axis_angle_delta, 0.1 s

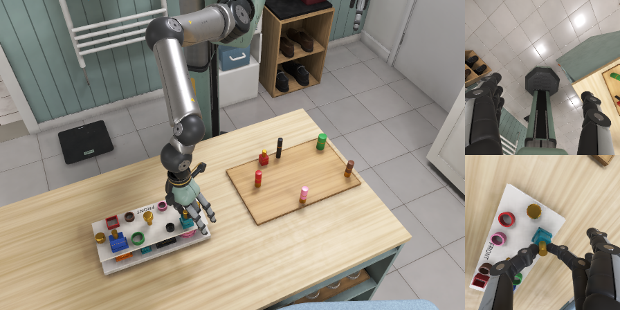R 91 -819 123, 2 -1 -100, 95 -32 2, 11, tips 0 -15 145, 23 78 145, 0 14 147, -23 81 144. L 484 29 315, 0 0 -100, 0 -100 0, 126, tips 0 76 145, 23 -74 147, 0 -74 147, -23 -74 147. Base. Camera 378 -1441 1122, -16 65 -75, 97 24 0

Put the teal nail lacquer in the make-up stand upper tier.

right position: 0.0 0.0 0.0; gripper: 1.2; thumb: 0.0 -0.1 0.0; index: 0.0 0.0 0.0; middle: 0.0 0.0 -0.1; ring: 0.0 0.0 0.0
left position: 0.0 0.0 0.0; rotation: 0.59 -0.81 0.00 0.1
base: 0.0 0.0 0.0
